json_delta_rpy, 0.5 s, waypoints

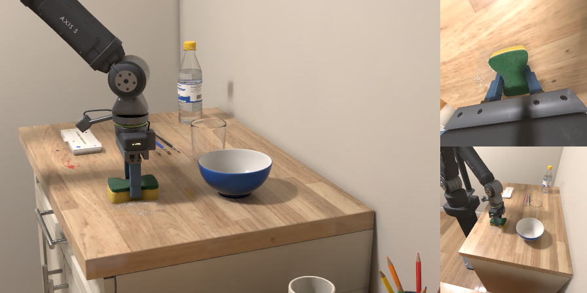R 195 387 21, 0 0 -100, -99 10 0, 44. Camera 1515 30 559, -88 36 -32, 38 93 1

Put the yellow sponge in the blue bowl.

{"arm": {"position": {"x": 49.2, "y": 15.8, "z": -2.1}, "rotation": {"roll": 0.2, "pitch": 0.0, "yaw": -0.1}, "grip": 0.39}}
